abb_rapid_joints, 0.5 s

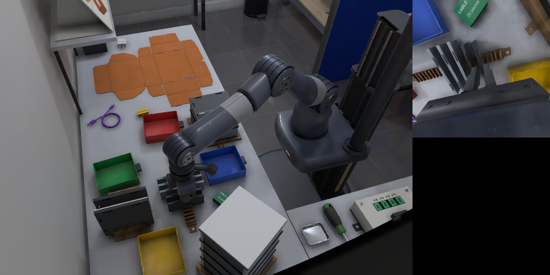R joints -25 56 40 0 84 23, 619 260 78, -1 0 -100, -4 100 0, 16. Torso joints 390. Base. Camera 686 800 969, -16 -64 -76, -97 25 -1
MoveAbsJ [-24.9,56.4,40.3,0.0,83.7,22.6], vmax, fine, tool0;
g_MoveTo 15.8;
Set_torso [389.9];
Set_base [0.0,0.0,0.0];

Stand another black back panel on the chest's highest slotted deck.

MoveAbsJ [-24.8,56.4,41.1,0.1,82.9,22.5], vmax, fine, tool0;
